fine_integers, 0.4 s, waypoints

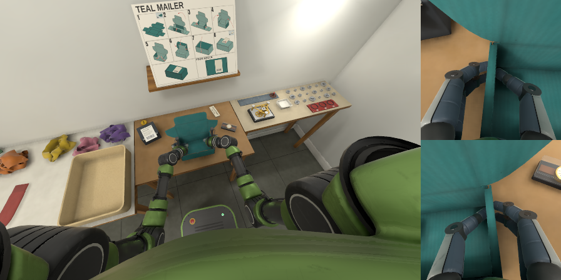R 600 -107 36, 68 2 -73, 3 -100 0, 3, tips 0 -10 145, 12 10 146, -12 11 146. L 588 104 31, 73 13 -67, 9 -99 -9, 5, tips 0 14 143, 12 -9 145, -12 -7 145. Base. Camera 99 -13 851, 51 -10 -86, -19 -98 0
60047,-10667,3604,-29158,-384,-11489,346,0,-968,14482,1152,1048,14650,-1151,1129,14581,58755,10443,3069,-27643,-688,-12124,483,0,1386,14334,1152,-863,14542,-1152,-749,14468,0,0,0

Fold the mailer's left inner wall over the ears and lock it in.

60054,-10628,3549,-29176,-403,-11453,0,0,884,13535,1152,-707,13880,-1151,-628,13731,58805,10530,948,-27351,-562,-12256,0,0,1093,14210,1151,-460,14321,-1151,-511,14366,-71,73,3
